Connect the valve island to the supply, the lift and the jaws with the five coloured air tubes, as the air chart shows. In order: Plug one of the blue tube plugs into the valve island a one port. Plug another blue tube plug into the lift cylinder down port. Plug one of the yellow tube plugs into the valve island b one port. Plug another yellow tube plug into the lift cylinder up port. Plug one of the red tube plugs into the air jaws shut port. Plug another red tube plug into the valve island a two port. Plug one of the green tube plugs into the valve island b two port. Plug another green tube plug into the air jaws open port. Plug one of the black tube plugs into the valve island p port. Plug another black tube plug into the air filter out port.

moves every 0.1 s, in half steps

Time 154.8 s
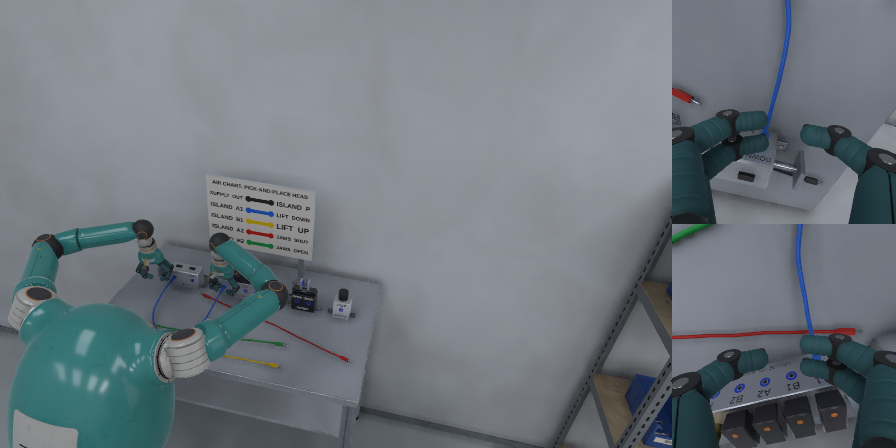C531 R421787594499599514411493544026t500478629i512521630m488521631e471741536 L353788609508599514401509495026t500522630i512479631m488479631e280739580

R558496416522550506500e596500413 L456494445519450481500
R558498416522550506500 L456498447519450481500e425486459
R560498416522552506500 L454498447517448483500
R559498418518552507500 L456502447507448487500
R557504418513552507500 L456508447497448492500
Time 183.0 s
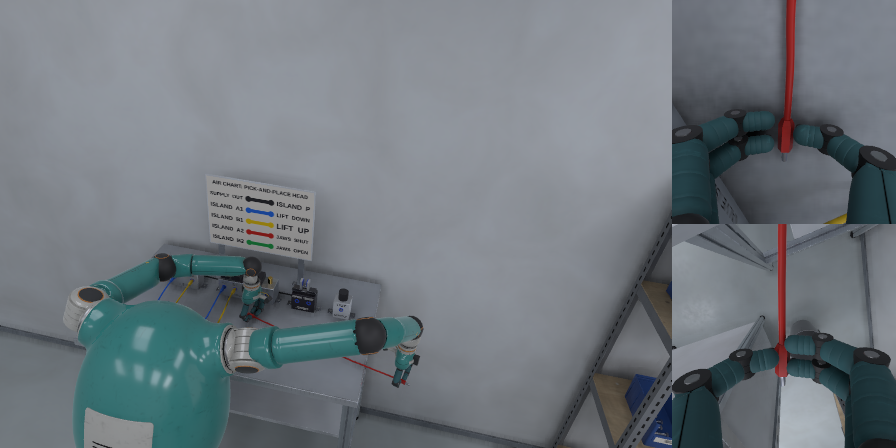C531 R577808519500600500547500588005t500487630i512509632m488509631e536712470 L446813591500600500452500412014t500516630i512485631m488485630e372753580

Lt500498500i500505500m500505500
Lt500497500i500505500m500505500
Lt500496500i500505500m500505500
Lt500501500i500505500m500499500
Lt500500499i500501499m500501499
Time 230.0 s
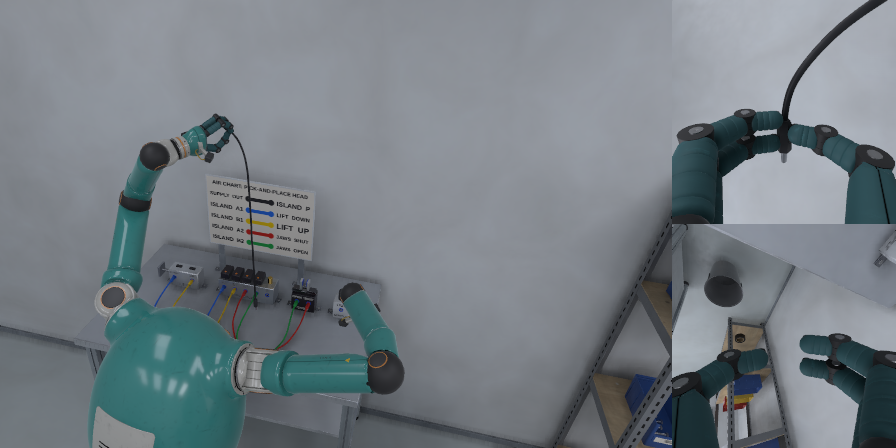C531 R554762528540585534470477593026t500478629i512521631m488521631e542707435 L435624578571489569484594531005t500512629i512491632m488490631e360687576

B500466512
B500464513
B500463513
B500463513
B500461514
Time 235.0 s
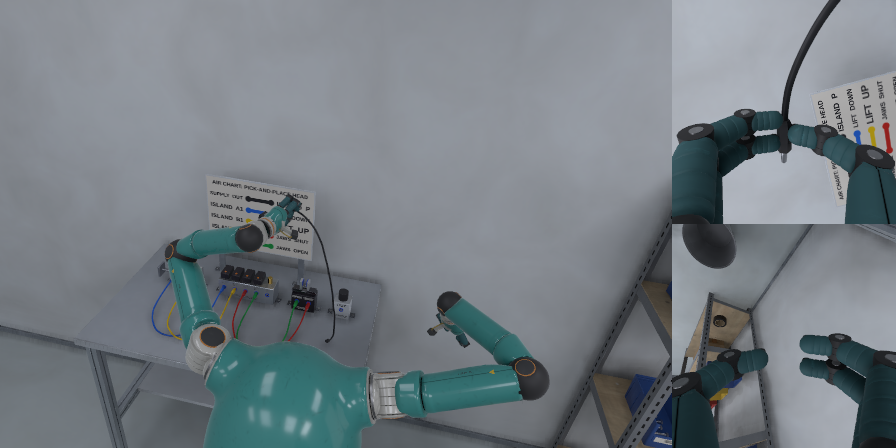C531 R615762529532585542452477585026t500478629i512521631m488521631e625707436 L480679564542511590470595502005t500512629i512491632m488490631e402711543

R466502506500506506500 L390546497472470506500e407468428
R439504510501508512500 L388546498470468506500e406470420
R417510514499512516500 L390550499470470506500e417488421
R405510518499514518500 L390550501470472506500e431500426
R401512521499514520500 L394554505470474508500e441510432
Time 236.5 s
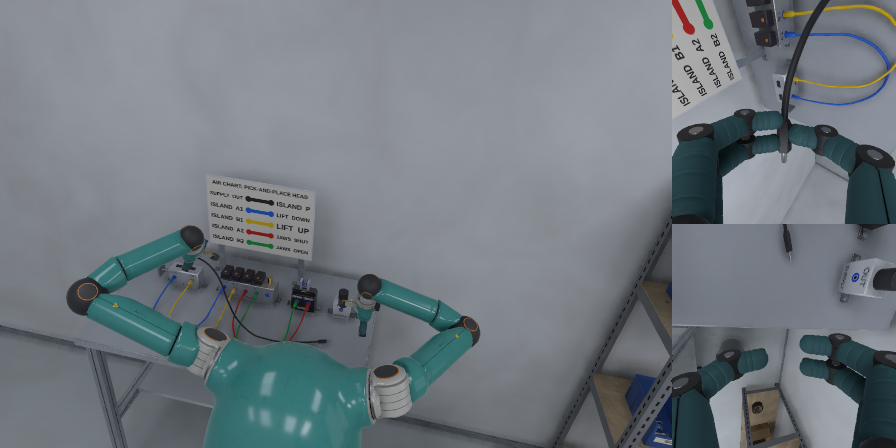C531 R539770544500594535502465594026t500478629i512521631m488521631e610736503 L400735573482575563466556424005t500512629i512491632m488490631e362702480

R399510517499514522500e442492556 L421586517470492502500
R399510517499514520500e437500552 L423588517470494496500
R399510519499514520500 L427590517469496492500
R403512519499514518500 L431590517467496488500
R425522513491510513500 L431594517465496486500
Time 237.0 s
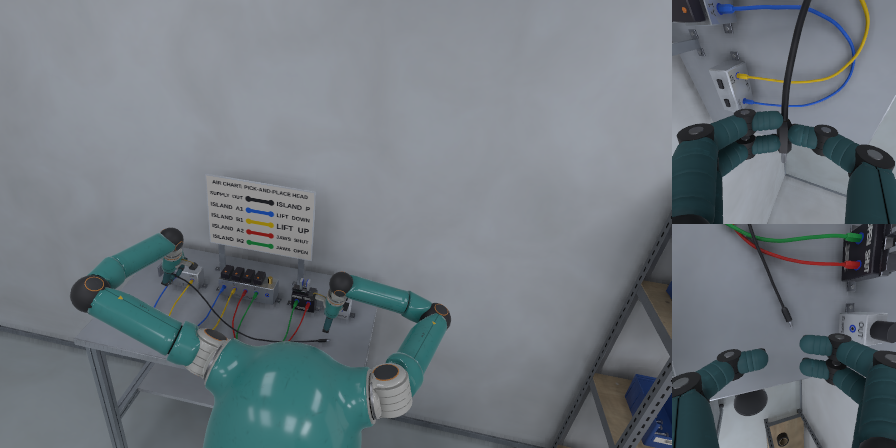C531 R513773548489593534520469593026t500478629i512521631m488521631e593738517 L380760577485592537473532409005t500512629i512491632m488490631e362703485

R449528509484506503500 L431590517465496484500
R472536508476504496500 L431592517465496486500
R490542505469502490500 L433592517467498486500
R498544502467500488500 L439582516471498488500
R498542502471498488500 L447570514475498490500
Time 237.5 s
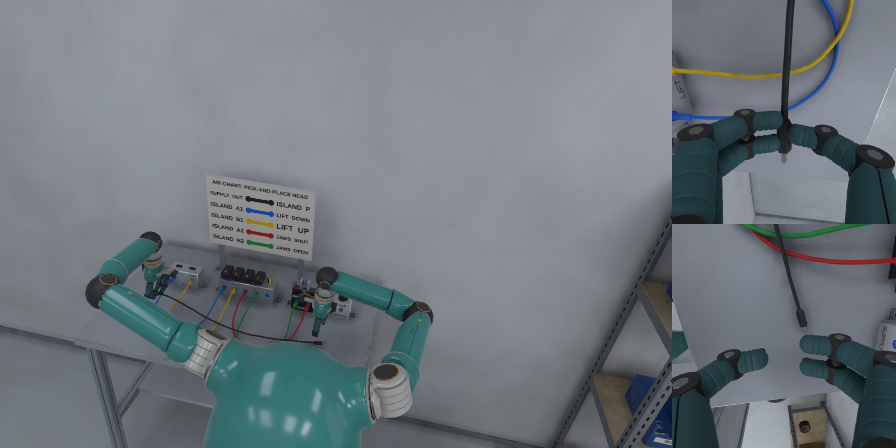C531 R508784550496599510522492597026t500478629i512521631m488521631e581742523 L363783581497600508478507403005t500512629i512491632m488490631e362715501

R500534502477498490500e475502510 L462550509482498493500
R500522502485500493500e484492507 L476532506488498497500
R500510500492500497500e492492505 L488514503
hold
hold
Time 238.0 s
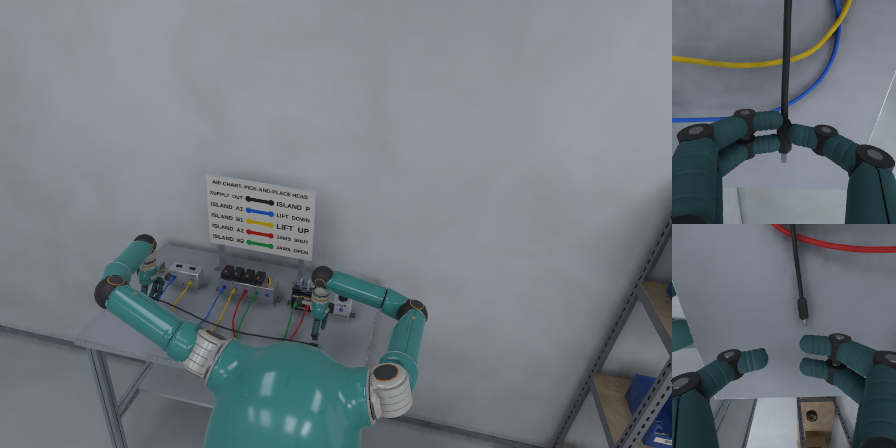C531 R508788550500600499521501598026t500478629i512521631m488521631e577742524 L359789582500600500479500402005t500512629i512491632m488490631e363722508

hold
R497512510502496500500
R489526521502490500500
R484542531500484500500
R480554535500482500500
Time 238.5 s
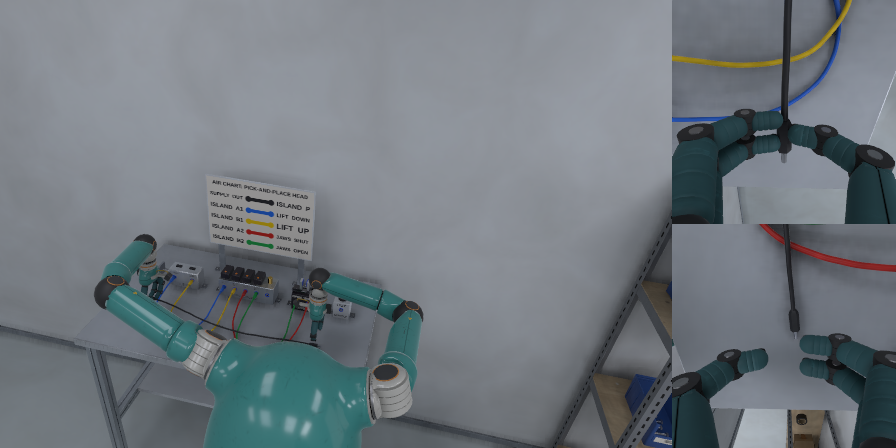C531 R505795555500600500513500599026t500478629i512521631m488521631e574744525 L359789582499600500479500402005t500512629i512491632m488490631e363722508

R484564527502486502500
R491566515502492500500
R496562506502496500500
R498554502
R502536500
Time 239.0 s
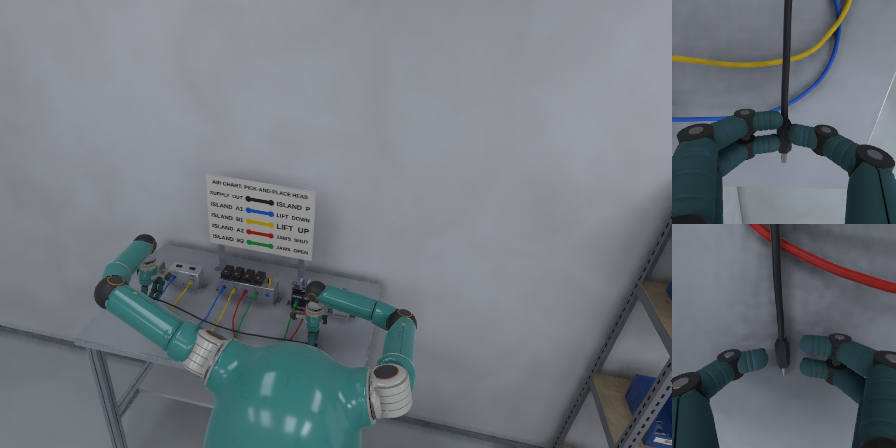C531 R504810558500600501507499600026t500478629i512521631m488521631e571753525 L359789582499600500479500402005t500512629i512491632m488490631e363722508

R500520500
R500506500
hold
hold
R500500500500500506500
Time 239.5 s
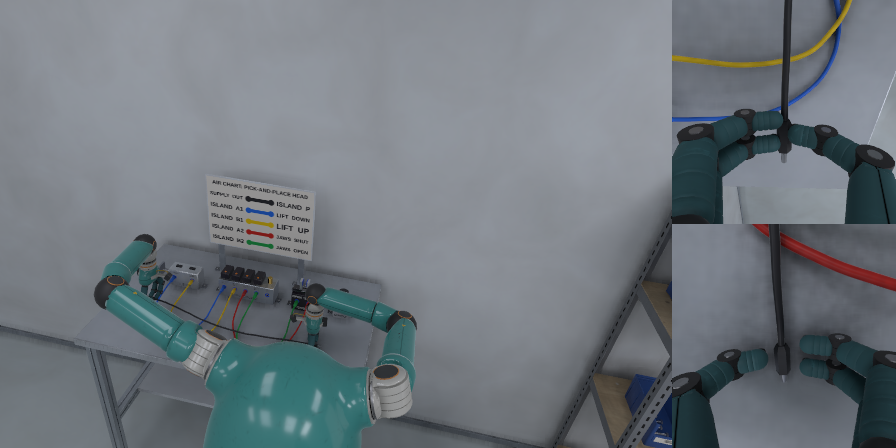C531 R504812558500600501507499600026t500478629i512521631m488521631e571754524 L359789582499600500479500402005t500512629i512491632m488490631e363722508

R500502500501500514500
R502502500501500520500
R502500500501500522500
R502500500499500518500t500506500i500495500m500495500
hold
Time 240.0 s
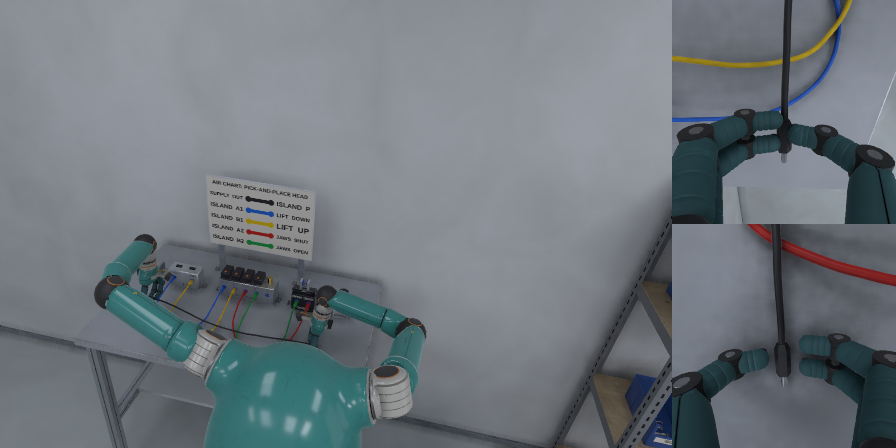C531 R504812558484599501507500600022t500480629i512519631m488519631e578758521 L359789582500600500479500402005t500512629i512491632m488490631e363722508

Ri500495500m500495500
Rt500503500i500495500m500495500
Rt500502500i500495500m500495500
Rt500502500i500495500m500495500
Rt500503500i500495500m500495500
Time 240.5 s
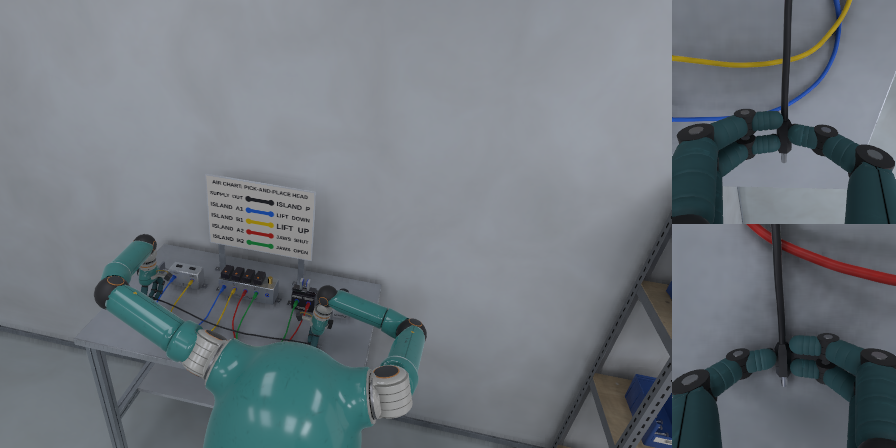C531 R504812558484599501507500600010t500485630i512512631m488512631e579758521 L359789582499600500479500402005t500512629i512491632m488490631e363722508

Rt500504500i500495500m500498500
R500502500t500499500i500495500m500500499
Rt500500499i500499499m500498499
R500504500t500502498i500499498m500496498
Rt500504497i500499498
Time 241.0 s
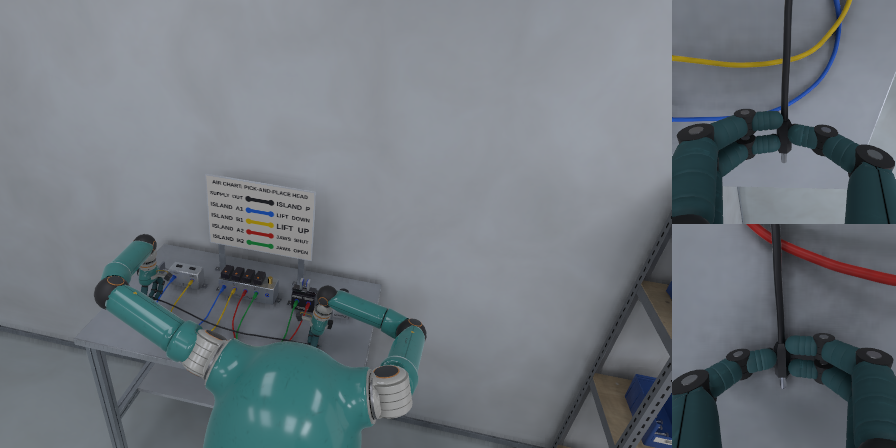C531 R503813558484599501507500600008t500485629i512510630m488511630e579758521 L359789582499600500479500402005t500512629i512491632m488490631e363722508

R498504500t500504498
Ri500498499
hold
hold
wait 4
R500498500m500498500 Lt500482488i500516489m500517490
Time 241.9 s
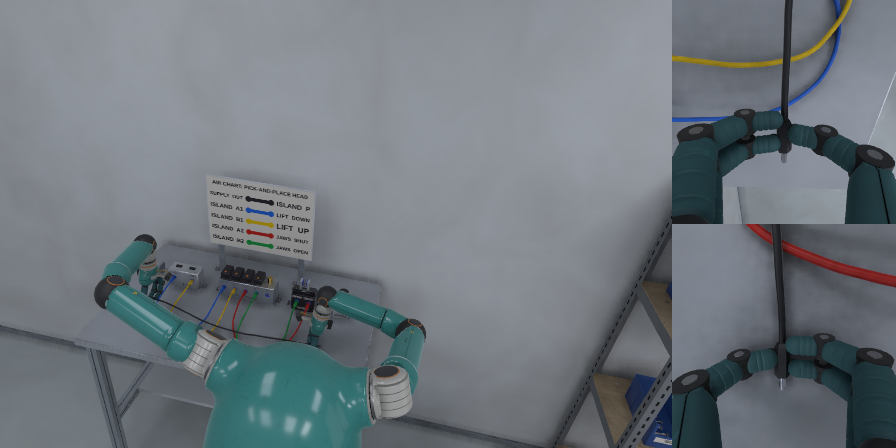C531 R503813558484599501507500600007t500486629i512510630m488511630e578759521 L359789582499600500479500402005t500512629i512491632m488490631e363722508

R500494498 Lt500482487i500517488m500517489
R498482498502496496500 L502500498500504498500
R494468498501490490500t500504498i500497498m500496498 L504498496500512498500
R492454499501482484500t500504498i500496498 L508498493500520500500
R492444497501474480500t500505498i500495498m500496498 L516496493500528500500
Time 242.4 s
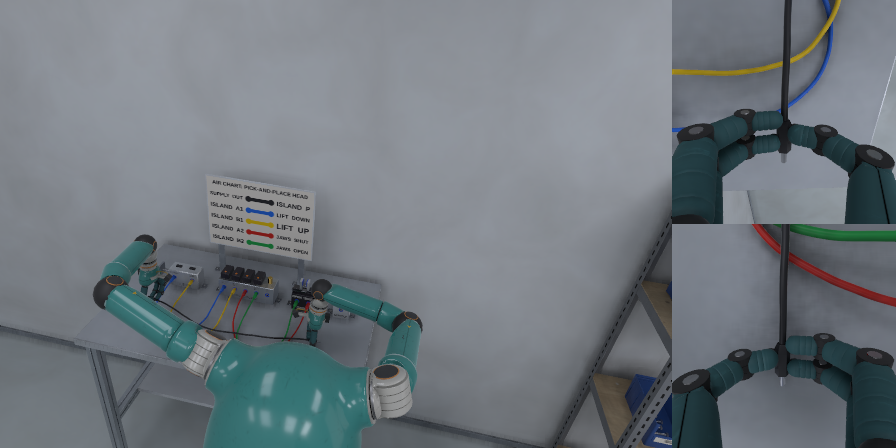C531 R502805557492600501497499600006t500486629i512510630m488510630e575754523 L360789581500600500468500405005t500512629i512491632m488490632e363721507

R497436492501466484500 L538486491500536498500
R509432491501460488500t500506497i500494497m500495498 L561472490500544498500
R523426488500454494500i500493496 L585458488500552500500
R531422486500448498500 L601450487500556500500
R533424486500446500500t500508496i500492495m500494497 L607448489500558498500
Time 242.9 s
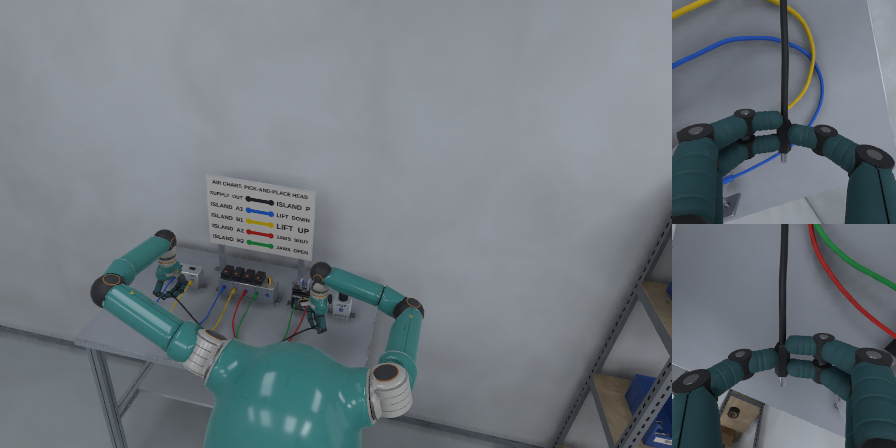C531 R507785554500600501456499590006t500487629i512509631m488510630e575741525 L380779578500600501430500429005t500512629i512491632m488490632e363718505

R533424486500446500500e532440492 L607448489498560498500
R531430488500448500500e529430488 L607452489498558500500
R532438492500450498500t500509495i500491495m500493497 L610458493500556498500
R530458504500452500500e519466489 L614472498500552498500e523512551
R527482516498456500500t500510495i500490494m500492497e517472491 L617490504498550500500e534518564
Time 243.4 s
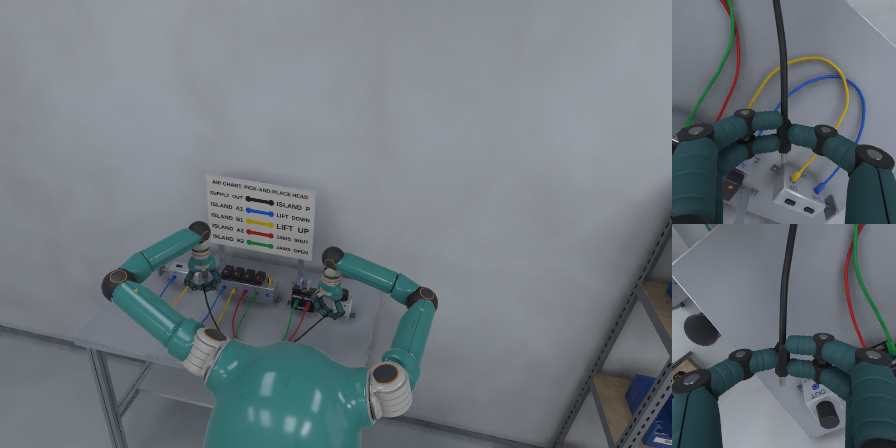C531 R515770553500600501420499561005t500487629i512509631m488510631e582728522 L410769576500600500404500473005t500512629i512491632m488490632e367719513

R524498526500458500500e512482493 L619500510500546500500
R524506532500460500500t500511494i500489493m500491496e508498497 L621508514500544498500
R522510533500460500500 L619510516500542498500
R522518535500462500500t500512492i500489492m500491495 L613516514500542500500
R517532537502470500500 L596530522500534500500
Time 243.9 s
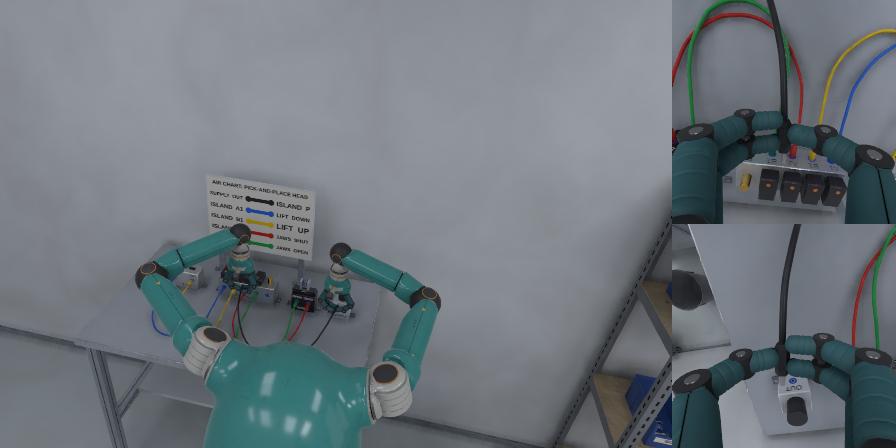C531 R522773561500600500404500528005t500487630i512509631m488509631e584727521 L442772579500600500401500514005t500512629i512491632m488490632e381727533

R513552541502480500500 L574550527500524498500
R507572544500488500500t500513491i500487491m500490494 L546572535500512498500
R501586546 L529586542
R499592546 L519590545
R501584548t500515490i500486491m500489494 L515582545
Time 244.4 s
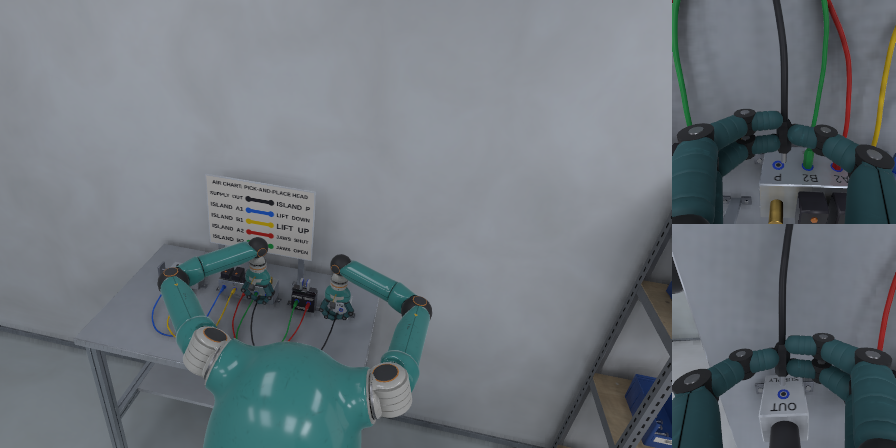C531 R523794574500600500402500521005t500487630i512509631m488509631e580738524 L452793590501600499402501521005t500512629i512491632m488490632e393738543

R505566546 L513564543e531526516
R507546542 L511544541
R504526532t500516489i500485489m500488493 L508524532
R503516522 L505516520
L501506510
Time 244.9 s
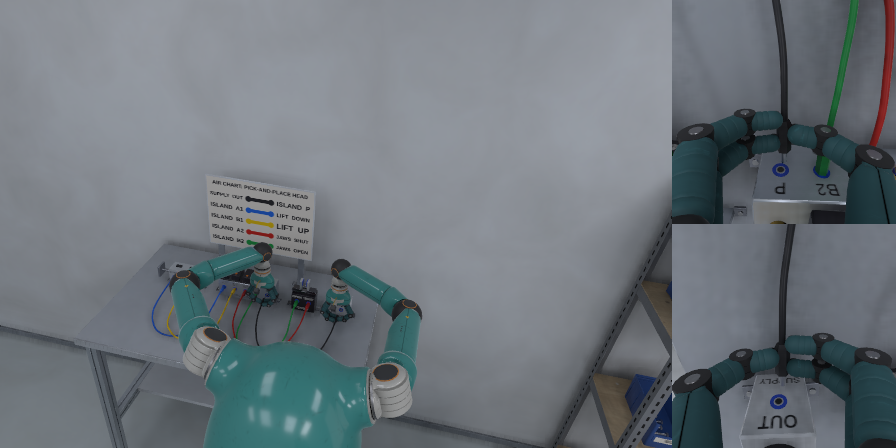C531 R525803583500600500402500521005t500487630i512509631m488509631e573743525 L455802598501600499402501521005t500512629i512491632m488490632e400743546

Rt500517487i500484488m500486492
L500500500
R500500500
hold
R504498502500498500500 L502502502500502500500
R508496501498494500500 L502504504500506502500
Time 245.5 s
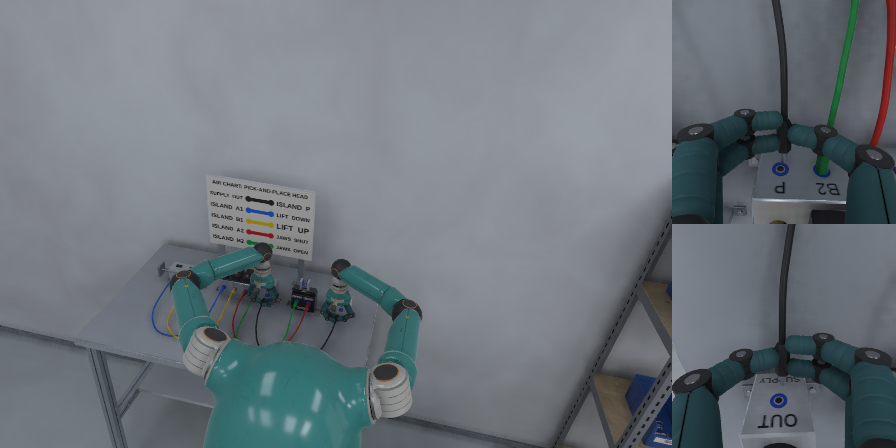C531 R525803583500600501402500521005t500487630i512509631m488509631e574743525 L455802599501600500402501522005t500512629i512491632m488490632e401743547

R510496503498494500500 L504506504502508502500
R508498501500496500500
R504498502
R502500504 L500500502
R501500508 L500500506
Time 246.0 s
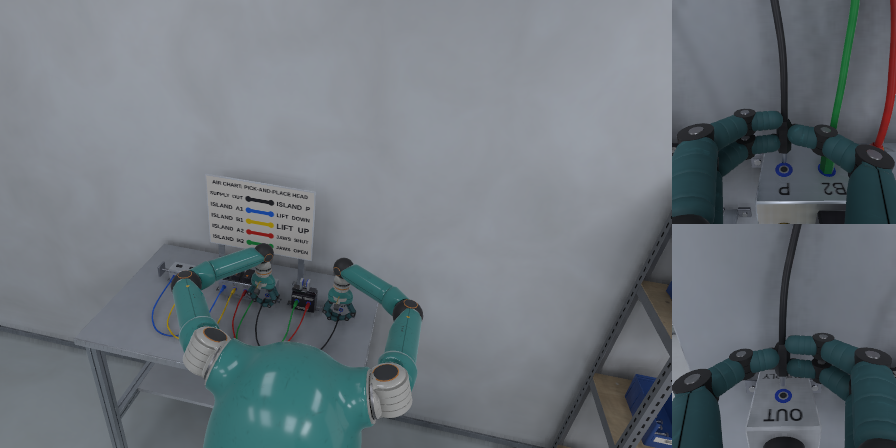C531 R527802583500600500402500517005t500487630i512509631m488509631e574743525 L455803599500600501403500525005t500512629i512491632m488490632e402744547

R501500512 L503500508
R503500512 L503498508
R503500512 L501498508
R501500510 L501500508
R501500510 L503500508
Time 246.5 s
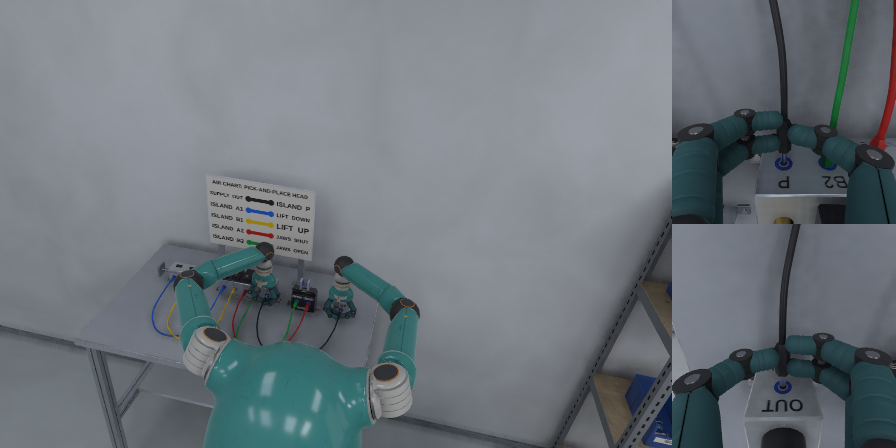C531 R527802586500600500402500518005t500487630i512509631m488509631e571743526 L456803601500600501403500525005t500512629i512491632m488490632e403744548

R503502510 L503500510
R503500510 L503500512
R503500510 L503500512
R503500514 L503498512500500500500
R503500516 L503498516
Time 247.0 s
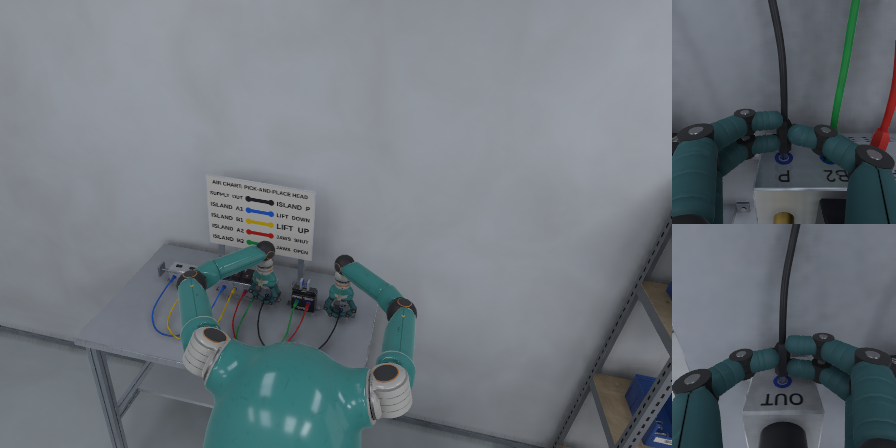C531 R528802588500600500402500517005t500487630i512509631m488509631e569743526 L456803603500600500403500525005t500512629i512491632m488490632e406744548

R503500518i500483487 L503500518
R503500516 L505500516
R505500520 L505500520
R506502524 L506500524
R506500526 L506498526
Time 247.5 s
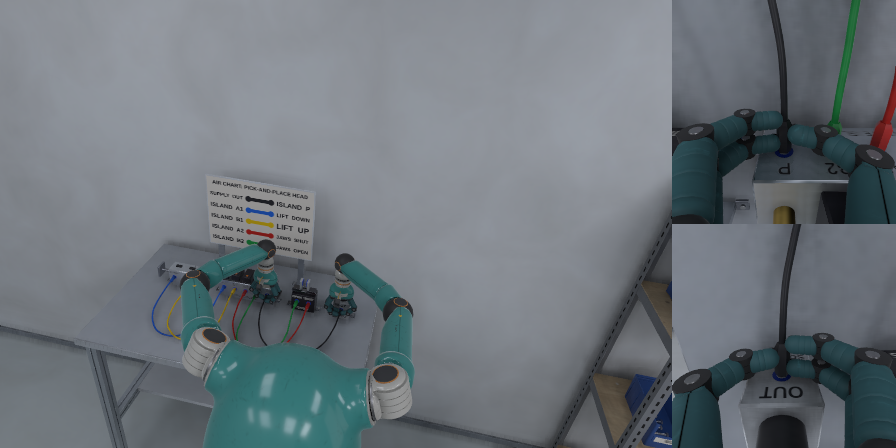C531 R528802590500600500402500517005t500487630i512509631m488509631e566743527 L457803605500600500403500525005t500512629i512491632m488490632e408744549

R506502524 L506500524
R506502528t500518487i500485490m500485491 L506500530
R500504506500500500500 L500504506500500500500
L500502506
R500504506
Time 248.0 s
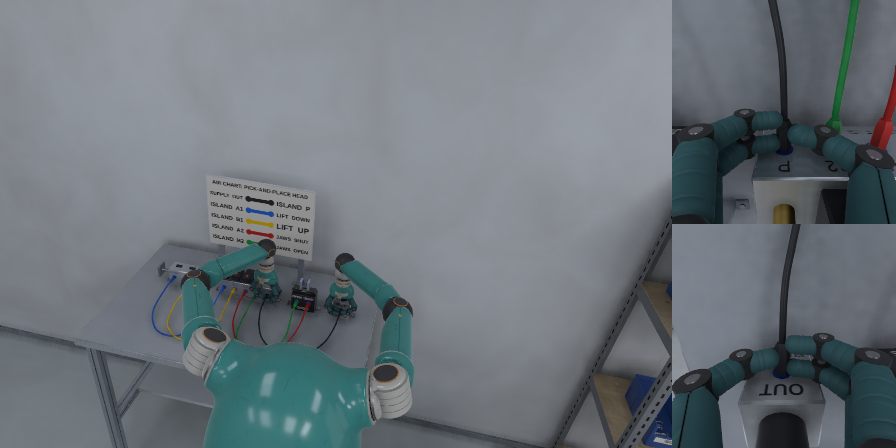C531 R528802591500600499401500517005t500487630i512509631m488509631e566743527 L457803605499600499403499525005t500512629i512491632m488490632e408744550

hold
L503502508
hold
R500502506 L502500506502500498500
R500500502 L500500502
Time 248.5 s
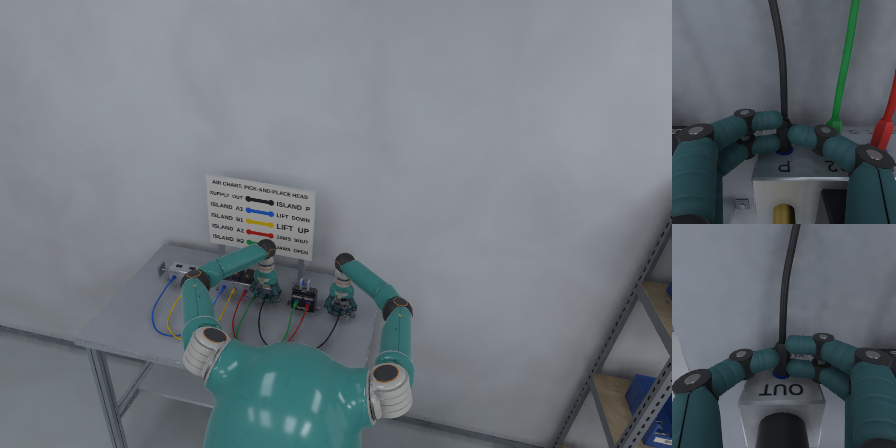C531 R528802591500600499401500517005t500487630i512509631m488509631e566743527 L457803605500600500403500525005t500512629i512491632m488490632e408744549

R500500498 L500500496
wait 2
Rt500514491i500488493m500488493 L500500498
Rt500505497i500496498m500496498 Lt500487491i500512491m500512492
R500500500t500499500i500501500m500501500 L500500500t500496497i500502496m500503497
R500500502t500498500i500502500m500502500 Lt500503500i500495498m500496499
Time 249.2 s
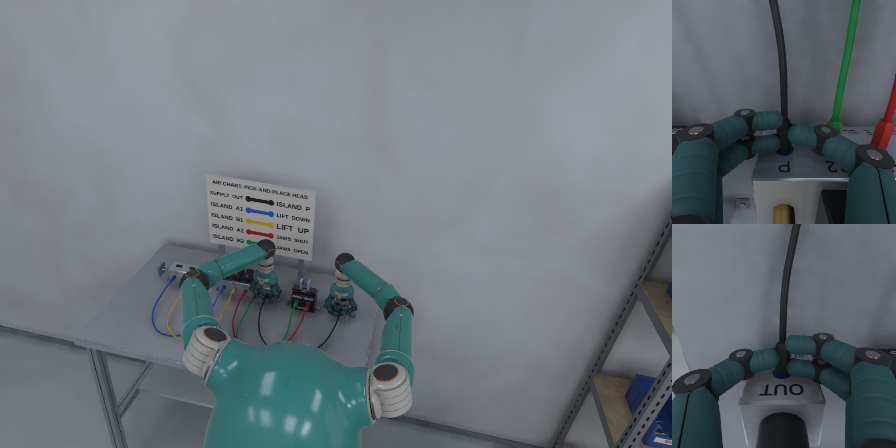C531 R528802590500600499401500517005t500487630i512509632m488510631e567743527 L457803605500600500403500525005t500512629i512491632m488490631e407744549

R500498502t500496500i500504500m500503500 L500498500t500504500i500494499m500495499
R500496500t500499500i500501500m500501500 L500494500
R500486496t500495500i500506500m500505500 L498486496t500511502i500491500m500491500
R497474490t500497500 L497476490t500504500i500496500m500496500
R494458476502500500500t500489500i500513499m500512500 L495462478t500510500i500490500m500490500
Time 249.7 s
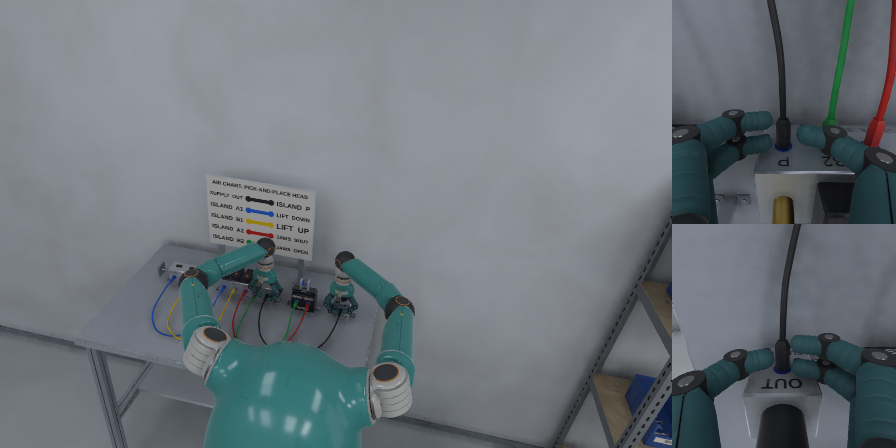C531 R528799590500600499401500517015t500482630i512515631m488514631e568742527 L456800604500600500403500525022t500521630i512482630m488482630e406743549

R495448462502502502500t500484501i500518500m500519501 L494450464502498500500t500514502i500484503m500484503
R500444446506508504500t500482507i500521507m500521508 L483442451504494500500t500518508i500482508m500483508
R503444432510516505500t500487507i500515507 L474444440508486497500t500513507m500487507
R511448421517524509500e592478462 L461448430514476495500i500493505m500493505
R516452413523532510500t500497502i500503502 L453452425520468495500
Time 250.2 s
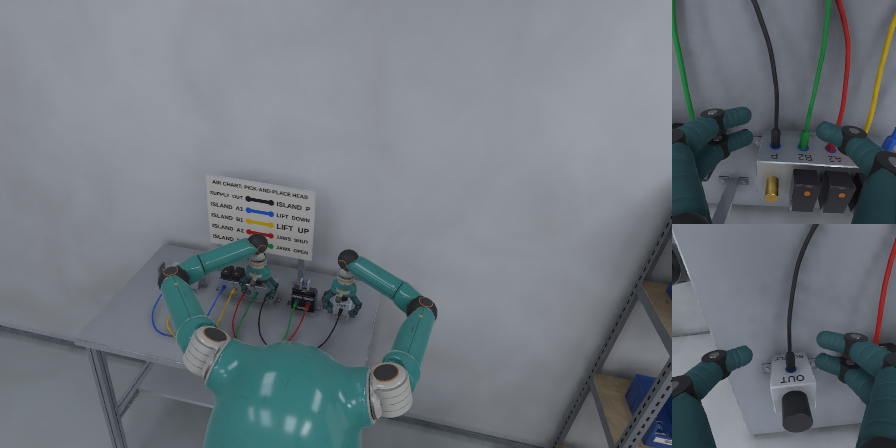C531 R528785575496600509404494527057t500462636i512537638m488537638e586736521 L451785591501600507401500515058t500538637i512463638m488463638e391736541

R520452406527538512500m500501500 L447450423524464494500
R520454404527538514500 L447452421524462494500e418446419
R520454406527538516500 L447452423524462492500
R518460413525536514500 L451456429522464493500
R514468433519528511500 L462466444516472495500
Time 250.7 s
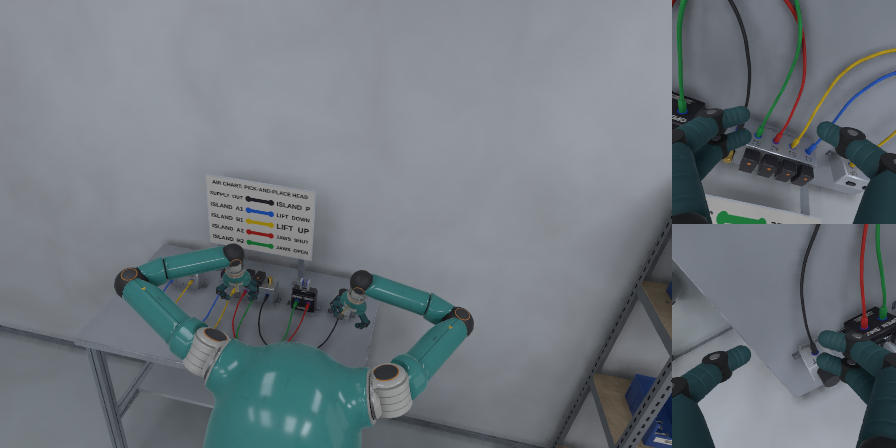C531 R532773550492593537420472553060t500461637i512538638m488538638e607732506 L436772571501595531402507482060t500539637i512462639m488462639e370722519

R509480455513518507500 L473480464510482497500
R505492480504510504500 L487492485504492500500
L496496496
hold
hold
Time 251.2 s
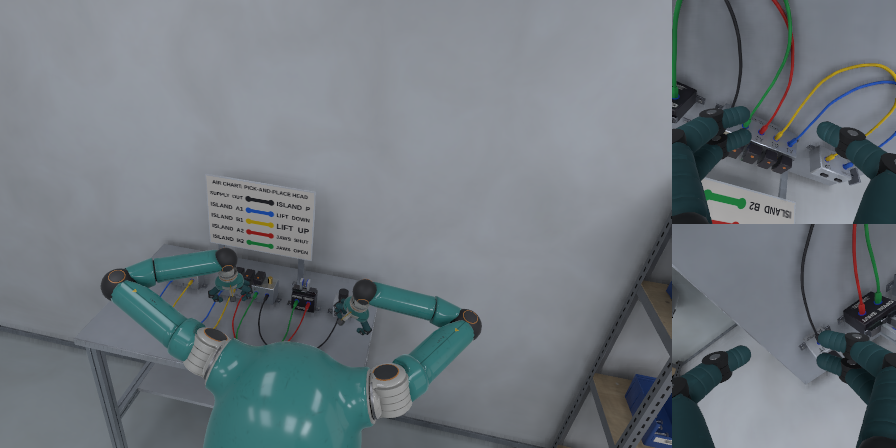C531 R533770544492590542426466559060t500461637i512538639m488538638e610730503 L433769566499594535404509474060t500539637i512462639m488462639e366718513

hold
hold
hold
hold
hold
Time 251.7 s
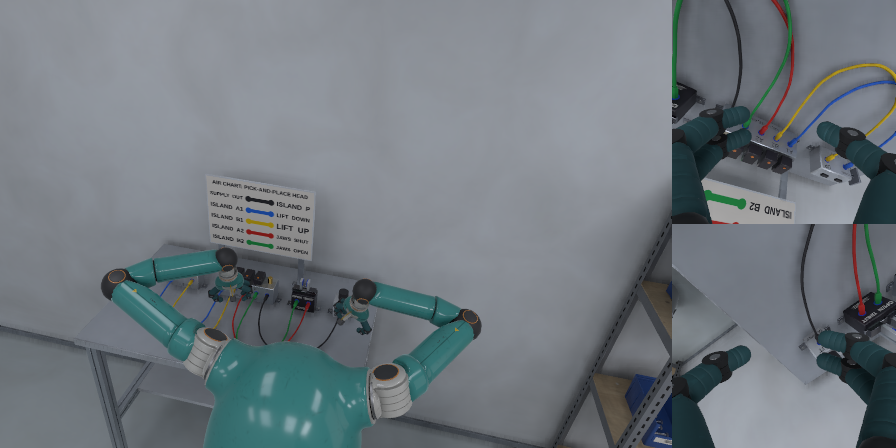C531 R533770544492590542426466558060t500461637i512538639m488538638e610730503 L433769566499594535404509474060t500539637i512462639m488462639e367718513

hold
hold
hold
hold
hold
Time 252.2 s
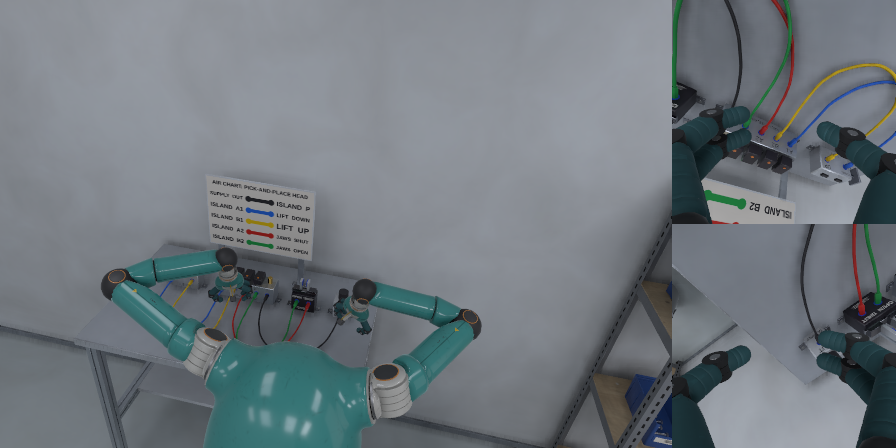C531 R533770544492590542426466558060t500461637i512538639m488538638e610730503 L433769566499594535404509474060t500539637i512462639m488462639e367718513

done
